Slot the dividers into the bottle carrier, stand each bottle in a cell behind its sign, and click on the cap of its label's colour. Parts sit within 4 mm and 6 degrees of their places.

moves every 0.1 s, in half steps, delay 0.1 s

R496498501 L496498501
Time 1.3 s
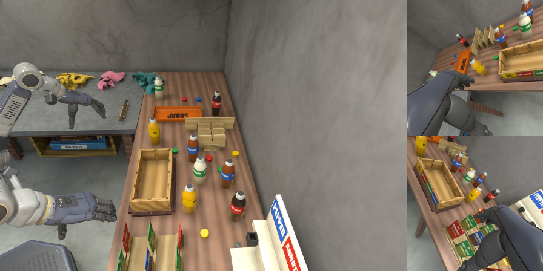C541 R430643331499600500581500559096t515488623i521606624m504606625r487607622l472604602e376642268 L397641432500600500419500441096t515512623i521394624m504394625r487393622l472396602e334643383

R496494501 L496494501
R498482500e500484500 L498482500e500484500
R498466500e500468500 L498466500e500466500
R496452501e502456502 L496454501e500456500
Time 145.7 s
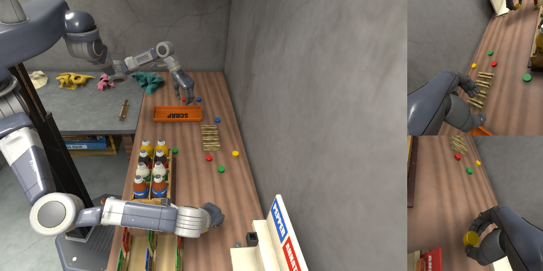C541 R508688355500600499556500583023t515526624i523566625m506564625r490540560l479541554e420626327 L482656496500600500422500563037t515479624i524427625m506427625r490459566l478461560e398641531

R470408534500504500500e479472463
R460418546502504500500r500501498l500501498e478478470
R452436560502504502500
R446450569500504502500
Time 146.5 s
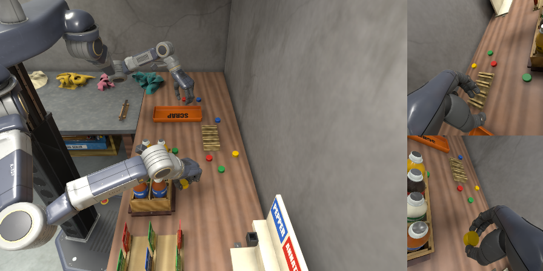C541 R488662381500600499562500579023t515526624i523566625m506564625r490542556l478542551e410621317 L482656496500600500422500563037t515479624i524427625m506427625r490459566l478461560e398641531

R435484579500504500500
R435484579500504502500
R435484579
R436484581502504500500
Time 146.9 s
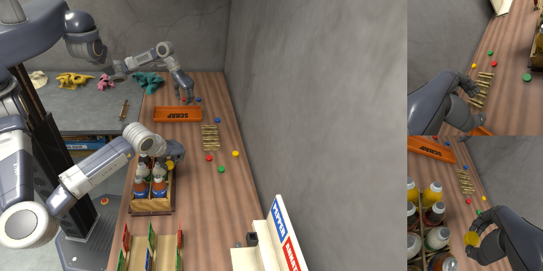C541 R474659398500600499564501577023t515526624i523566625m506564625r490543556l478542551e411622317 L482656496500600500422500563037t515479624i524427625m506427625r490459566l478461560e398641531

R436484581502504500500e533504526
R433486580500504502500e543502535
R435488579500504500500e547506546
R435492579500504500500e549512554
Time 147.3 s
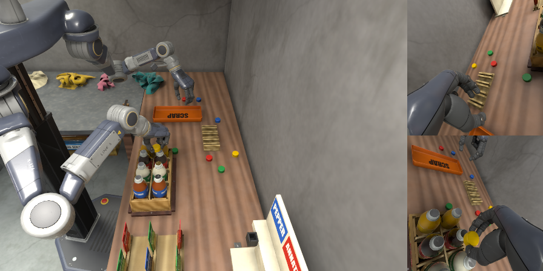C541 R460655416500600500566500575023t515526624i523566625m506564625r490543556l478542551e418623323 L482656496500600500422500563037t515479624i524427625m506427625r490459566l478461560e398641531

R439504575500504500500e544516559
R447514565500504500500e533520559
R463522543e516518540
R479524520502502500500e499516518
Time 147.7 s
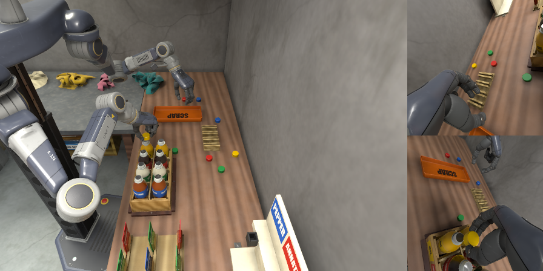C541 R448657432500600499568500573023t515526624i523566625m506564625r490543556l478542551e428626336 L482656496500600500422500563037t515479624i524427625m506427625r490459566l478461560e398641531

R491516506
hold
hold
hold
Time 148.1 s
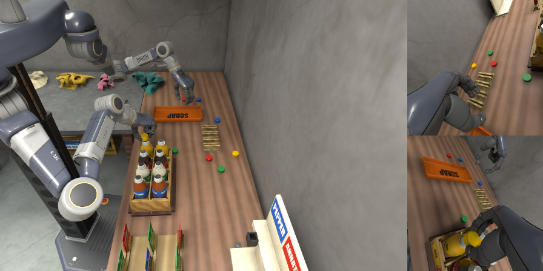C541 R447660434500600500569500573023t515526624i523566625m506564625r490543556l478542551e428629338 L482656496500600500422500563037t515479624i524427625m506427625r490459566l478461560e398641531

R502506498500500502500
R503514495503500504500
R501518496
R499518496t500511497i500495499m500495498
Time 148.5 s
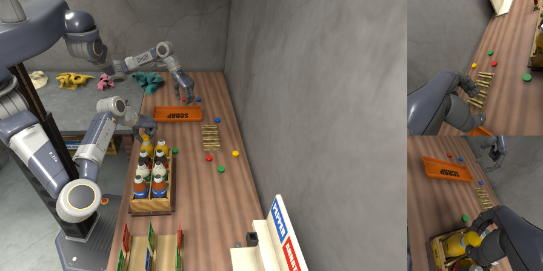C541 R448662433499600501569500573023t515526624i523566625m506564625r490543556l478542551e427629337 L482656496500600500422500563037t515479624i524427625m506427625r490459566l478461560e398641531

R498518498t500504500i500498500m500498500
R498516498t500499500i500501500m500501500
R498510498t500498500i500502500m500502500
R498504498t500497500i500504500m500503500
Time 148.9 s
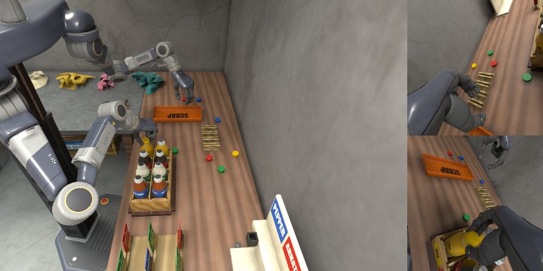C541 R448666433499600501569500573026t514525624i524567625m506565625r490543556l478542551e424631337 L482656496500600500422500563037t515479624i524427625m506427625r490459566l478461560e398641531

R498498498t500496500i500504500m500504500
R498492498i500504500m500507500r500498504l501498502
R498484498l501497503
R498478500t501499500r500498506l500498505
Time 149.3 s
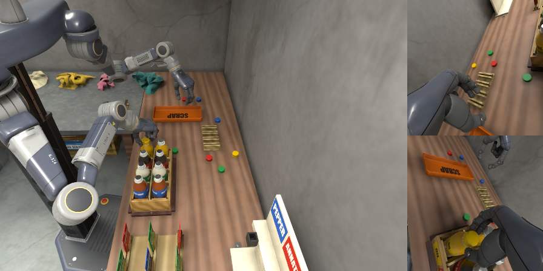C541 R448665433498600501569500573036t514521624i524572625m506571626r490542558l479540552e424631337 L482656496500600500422500563037t515479624i524427625m506427625r490459566l478461560e398641531

R500476502r500500504
R503480506r500500504
R509486515500500498500l501500502
R514494520r500500502
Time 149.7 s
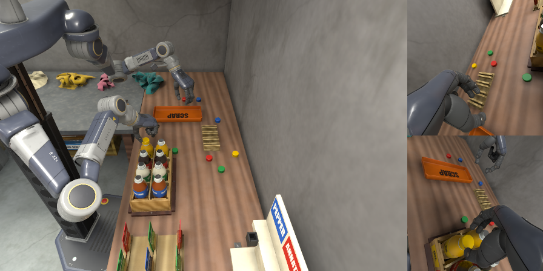C541 R449661435499600501569500573037t515521624i524572625m506573626r490541563l478539557e427629338 L482656496500600500422500563037t515479624i524427625m506427625r490459566l478461560e398641531

R514502520498500498500r500500502l501500502
R511508514
R505512505r500499501l500500501
R500516500e498502498
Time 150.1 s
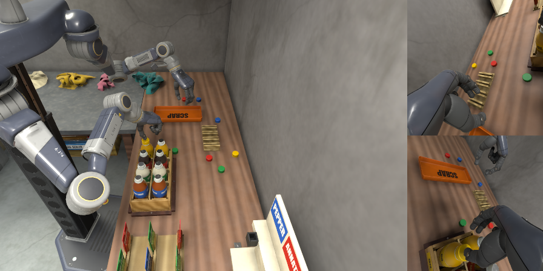C541 R452661439499600500569501573038t515520624i524572625m506573626r490541566l479539559e430629343 L482656496500600500422500563037t515479624i524427625m506427625r490459566l478461560e398641531

R497524496t500501500e495504495
R499530496t500502500
R499530496
hold
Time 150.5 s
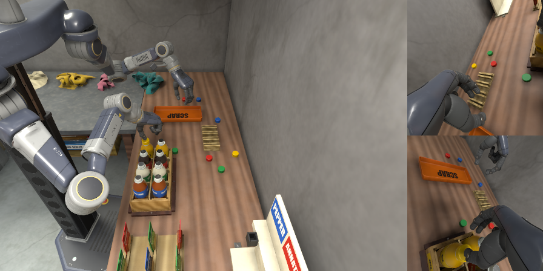C541 R452662439499600500569501573038t515520623i524572625m506573626r490540566l479539559e431628343 L482656496500600500422500563037t515479624i524427625m506427625r490459566l478461560e398641531

hold
Rt500502502
R499526496
R499512496t501502502
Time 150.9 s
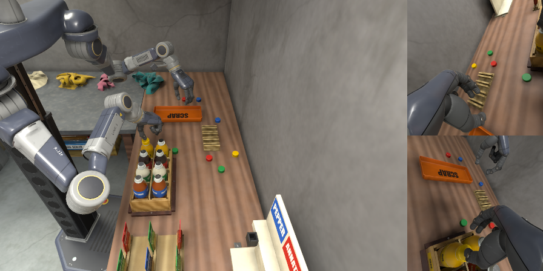C541 R452662439498600499569502573038t515520624i524572625m506573626r490540566l479539559e431628343 L482656496500600500422500563037t515479624i524427625m506427625r490459566l478461560e398641531

R504496497
R529476501501504496500
R554462506503510495500t500498500i500503500m500502500
R578476512504512497500t499497499m500503500e524476518
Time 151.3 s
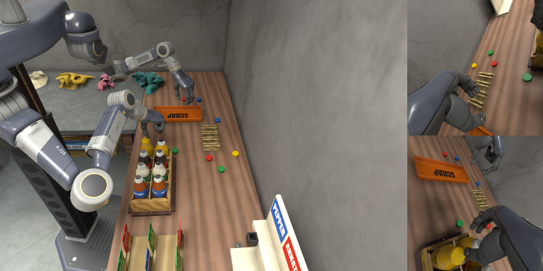C541 R457658439499600499570501571036t516522626i524573625m506573626r490540566l479539559e433627344 L482656496500600500422500563037t515479624i524427625m506427625r490459566l478461560e398641531

R594502513502512498500t499497499e520480523
R604520513500512498500i500501500e518488529
R604528513500514500500e518492533
R602532514502514500500e519492539
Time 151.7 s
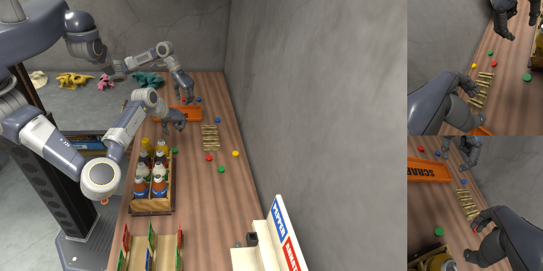C541 R478660442499600499577501564043t515518625i524575625m506576626r490540566l479539559e438623349 L482656496500600500422500563037t515479624i524427625m506427625r490459566l478461560e398641531

R602534512502512498500
R598542510502512498500 L498498498
R590554512502514498500
R577570510500514498500
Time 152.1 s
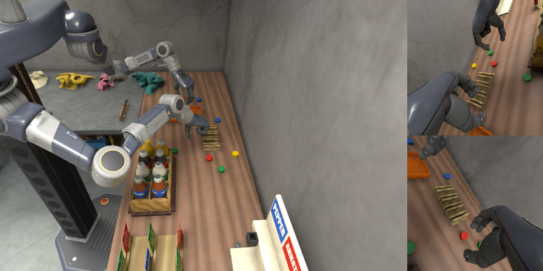C541 R500669445499600500583501556043t515518625i524576625m506576626r490540566l479539559e442621359 L482656496500600500422500563037t515479624i524427625m506427625r490459566l478461560e398641531

R565582508500512498500e502508557
R544590506502512498500e498514553
R527590501502512498500e491520549
R510574500500510498500e489518537
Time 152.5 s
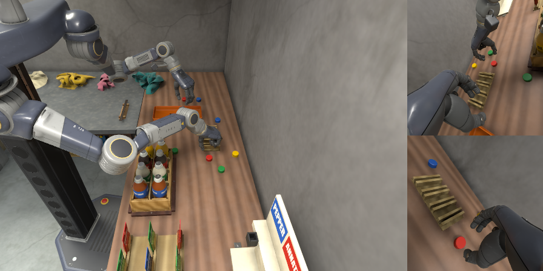C541 R513687447499600500588501548043t515518625i524576625m506576626r490540566l479539559e443623371 L482656496500600500422500563037t515479624i524427625m506427625r490459566l478461560e398641531

R502548498500506498500
R498524498
hold
hold
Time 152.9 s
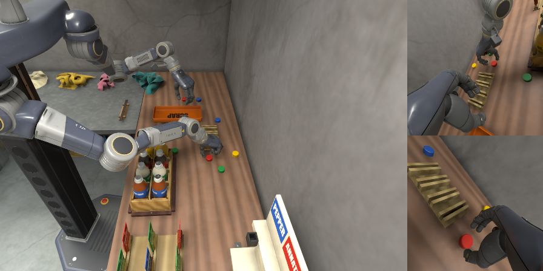C541 R514696447499600500589501545043t515518625i524576625m506576626r490540566l479539559e441626377 L482656496500600500422500563037t515479624i524427625m506427625r490459566l478461560e398641531

hold
R498514498
R498526498t500505500i500496500m500495500
R495528497t500506500i500495500
R496524499t500506500i500495500m500494500
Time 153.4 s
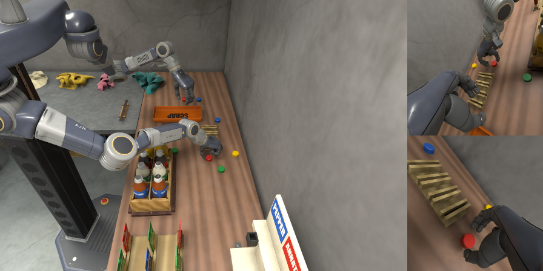C541 R514699447500600499589501545041t515519625i524575625m506575626r490540566l479539559e440627378 L482656496500600500422500563037t515479624i524427625m506427625r490459566l478461560e398641531

R498514498t500505500i500495500m500494500
Rt500504500i500495500m500494500
Rt500505500i500495500m500494500
R498500498t500501500i500495500m500499500
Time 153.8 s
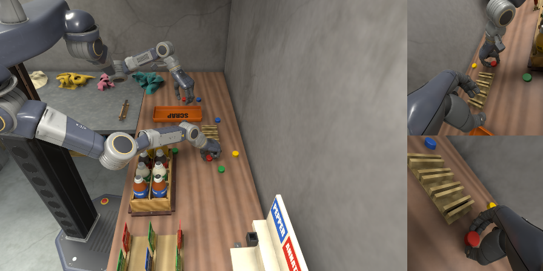C541 R514703447500600499589501545027t515525625i524568625m506567626r490540566l479539559e440628380 L482656496500600500422500563037t515479624i524427625m506427625r490459566l478461560e398641531

Rt500505499i500498500m500498499
Rt501511497i499497499m500496498r500500498l500501499
Rt501516496i499495498m500493497r500500497l501500497
Rt501516496i499493498m500493497r500500497l501501497
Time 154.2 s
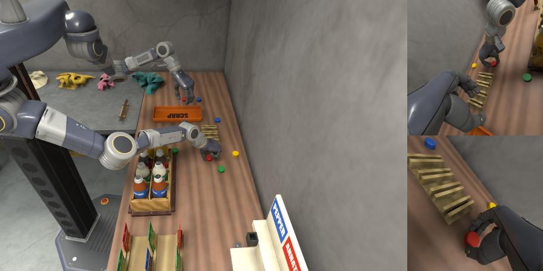C541 R514703447500600500589501545025t515526625i524566626m506566626r490540565l478539559e440628380 L482656496500600500422500563037t515479624i524427625m506427625r490459566l478461560e398641531

R497496496i499492498m500492497r500500497
R496484499r500500497l501500498
R496464499502496500500r500500497l500500498
R491436496500492498500
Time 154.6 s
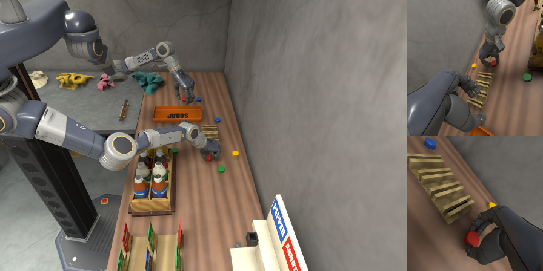C541 R514702447499600500589501545024t515527625i524566625m506565625r490540561l479540556e440628379 L482656496500600500422500563037t515479624i524427625m506427625r490459566l478461560e398641531

R480416490500488498500r500501497l500500498e511480449
R462408483500484500500e508480435
R449412477500484502500r500501498l500501498e501486431
R436422471500484502500e493492430
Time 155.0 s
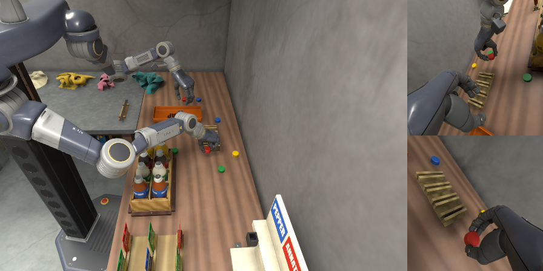C541 R510685445501600500585500552024t515527625i524566625m506565625r490541558l479540553e441625368 L482656496500600500422500563037t515479624i524427625m506427625r490459566l478461560e398641531

R422432466500482502500
R414442463500482502500r500501499l500501499
R409450460498484502500
R407456458498484500500e472500438
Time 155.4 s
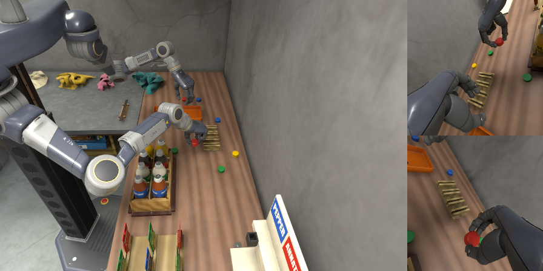C541 R495670438501600500578499563024t515527625i524566625m506565625r490541557l478541552e438624352 L482656496500600500422500563037t515479624i524427625m506427625r490459566l478461560e398641531

R407460460500482500500m500493498r499501499e470496438
R407460460500482502500
R407460458498482502500
R404466457498484502500
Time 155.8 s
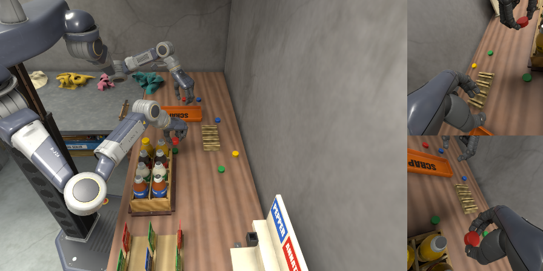C541 R475660430501600500570499572024t515527625i524566625m506565626r490542556l478542551e430625338 L482656496500600500422500563037t515479624i524427625m506427625r490459566l478461560e398641531

R405472459500484502500
R409490462500484502500e450504452
R418510464498484502500
R445524478498488502500
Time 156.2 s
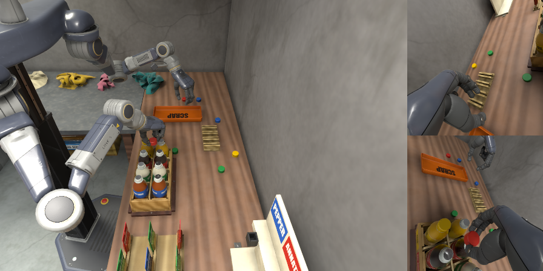C541 R455655421501600500561499580024t515527625i524566625m506565626r490542556l478542551e420626327 L482656496500600500422500563037t515479624i524427625m506427625r490459566l478461560e398641531

R474530491500492502500
R491520498
hold
hold
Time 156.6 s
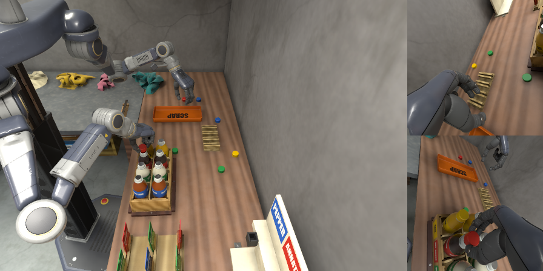C541 R448660418500600500555500583024t515527625i524566625m506565626r490542556l478542551e412628323 L482656496500600500422500563037t515479624i524427625m506427625r490459566l478461560e398641531

R498500498
R498502498
R498508498
R500514498500500502500
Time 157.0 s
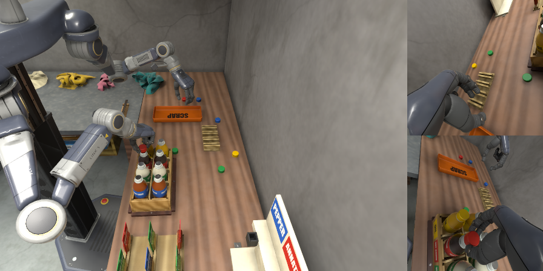C541 R448660418500600500555500583024t515527625i524566625m506565626r490542556l478542551e412628323 L482656496500600500422500563037t515479624i524427625m506427625r490459566l478461560e398641531

R500516498
R498518500t501512497i499494498m500494498
R498518500502500500500t500504499i500498499m500498499
R498516498t500499500i500501500m500501500
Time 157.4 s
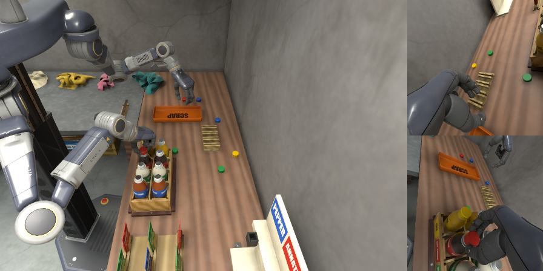C541 R448664418499600500555500583024t515527625i524566625m506565626r490542556l478542551e411630323 L482656496500600500422500563037t515479624i524427625m506427625r490459566l478461560e398641531

R498510498t500498500i500502500m500502500
R498504498t500497500i500503500m500503500
R498500498t500496500i500504500m500504500
R498494498t500496500i500505500m500506500r500500503l501498502
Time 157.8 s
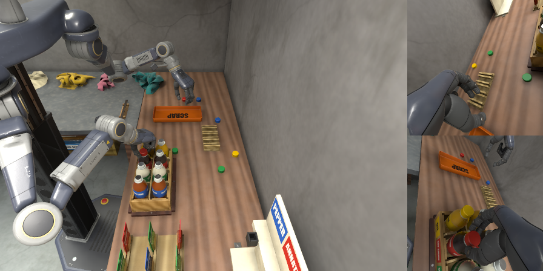C541 R448666418499600501555500583029t515524625i524568625m506568626r490542556l478542551e409631323 L482656496500600500422500563037t515479624i524427625m506427625r490459566l478461560e398641531

R498484498r500499504l501497503
R498478500m500502500r500498507l501498505
R499476504r500500504
R503478507i499500500r500500503l500500503
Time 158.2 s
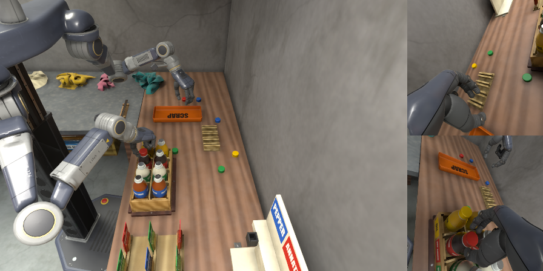C541 R448663418499600501555500583038t515521625i524573625m506573626r490541561l479539555e410630323 L482656496500600500422500563037t515479624i524427625m506427625r490459566l478461560e398641531

R509486515r500500502
R513494524498500498500r500500502l500500502
R512502522r500500502
R509508517l501500502
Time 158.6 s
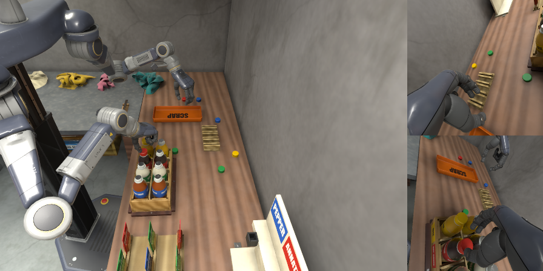C541 R450660421500600500555500583038t515520625i523573625m506573626r490541564l478539558e416629326 L482656496500600500422500563037t515479624i524427625m506427625r490459566l478461560e398641531

R503514507r500499501
R498516500
R498524498t500502500
R498530498e489506496
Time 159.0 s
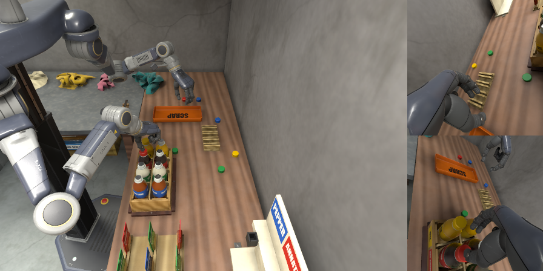C541 R451662424500600500555500583039t515519624i523573625m506573626r490540566l479539560e418630328 L482656496500600500422500563037t515479624i524427625m506427625r490459566l478461560e398641531

R499530496
R499530496t502503500
hold
Rt502503501
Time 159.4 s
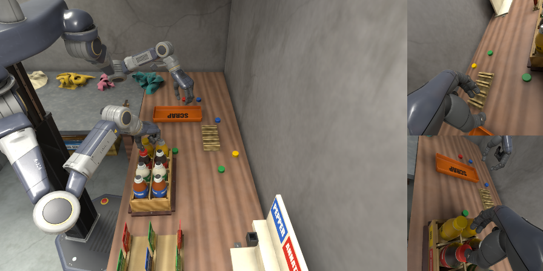C541 R451662424499600499555501583039t514519624i523573625m506573626r490540566l479539560e419629329 L482656496500600500422500563037t515479624i524427625m506427625r490459566l478461560e398641531

R499526496t503503501 L502500500t500503500i500498500m500497500
R499514496 L511508506500498500500
R501498492t503503501 L525520514500496500500i500498500
R499476472504506497500 L545538522500492500500
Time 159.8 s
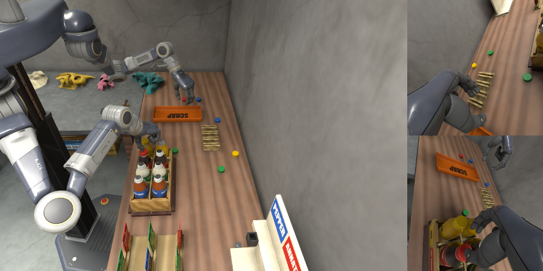C541 R451662423499600498555502583038t514520624i523573625m506573626r490540566l479539560e419628329 L483657496500600500422500562041t515481624i524425625m507425625r490459566l478461560e398641531

R496460446504510497500t501501501 L558550530500490500500
R491462420504512497500t499499500 L565558535502488498500
R490474404502516498500 L570562538502488498500
R493482398500516500500t499498500e410484444 L572564537500488498500e544490498
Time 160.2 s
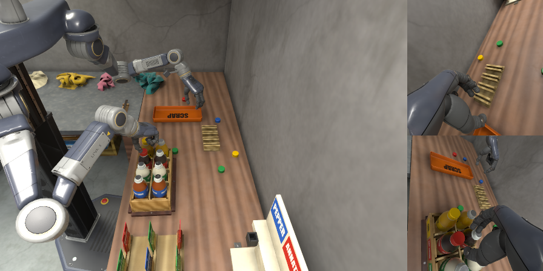C541 R451656413500600500560500580036t516522625i523573625m506573626r490540566l479539560e411627321 L496668503500600500417500556043t515482624i524424625m507424625r490459566l478461560e404641530

R495486395498516500500t499499500e405480450 L575566541502486498500
R495488395498516500500e401484459 L575566541502486500500
R493488398500516502500e401486472 L574566539500488500500
R495488397500516502500e403486479 L572562537502488498500
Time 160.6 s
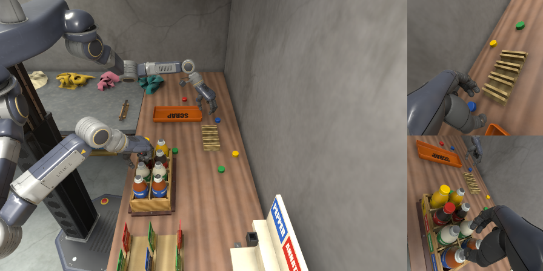C541 R450652390500600500570500572037t515521625i523573625m506573626r490540566l479539560e389624310 L512682511499600500412499548043t515482624i524424625m507424625r490459566l478461560e414639529

R495488395500516500500e411484492 L563556535502488498500
R495488395498518500500e418486497 L548542528502492498500
R493490398498518500500e429488503 L532526518502494498500
R493490398500516500500e438488505 L516512507
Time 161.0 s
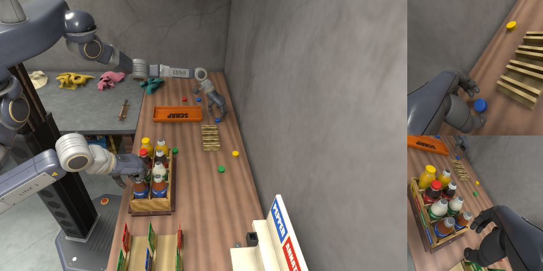C541 R449649367500600500579500562037t515521625i523573625m506573626r490540566l479539560e368621308 L526694519499600500409499542043t515482624i524424625m507424625r490459566l478461560e428634525

R493488398500516500500 L502502502
R493488398498516500500
R493488399498516500500
R496488403500516500500e476486502
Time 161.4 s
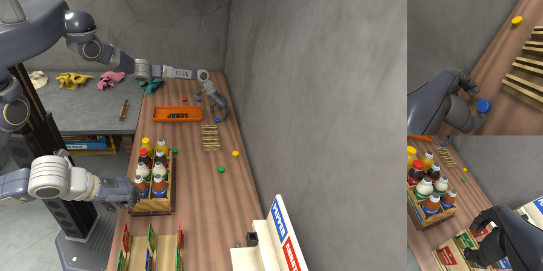C541 R448647345500600500586500552037t515521625i523573625m506573626r490540566l479539560e356619310 L528696520500600500408500540043t515482624i524424625m507424625r490459566l478461560e430634524

R496490411500514500500e484484499
R496492434500510500500
R496496458500506500500
R498498480498504500500
